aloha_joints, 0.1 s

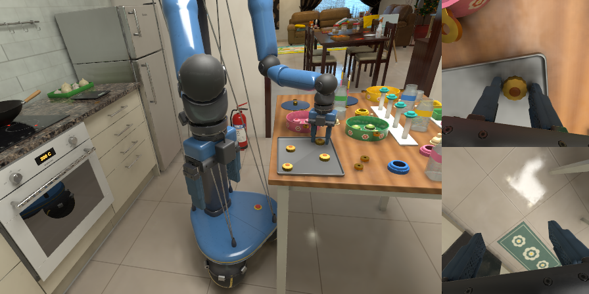R joints 37 29 85 0 -114 -37, 491 -525 201, 0 0 -100, 0 100 0, 94. L joints -18 5 88 0 -93 -60, 445 94 22, 0 0 -100, 98 20 0, 42. Torso joints 803. Base. Camera 800 -799 519, -63 61 -48, 73 68 -10
[-0.318, 0.081, 1.533, 0.005, -1.616, -1.051, 0.44, 0.645, 0.510, 1.481, 0.000, -1.991, -0.645, 1.00, 0.803, 0.000, 0.000, 0.000]

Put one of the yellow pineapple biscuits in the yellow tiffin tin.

[-0.318, 0.081, 1.533, 0.005, -1.616, -1.051, 0.36, 0.645, 0.510, 1.481, 0.000, -1.991, -0.645, 1.00, 0.803, 0.000, 0.000, 0.000]
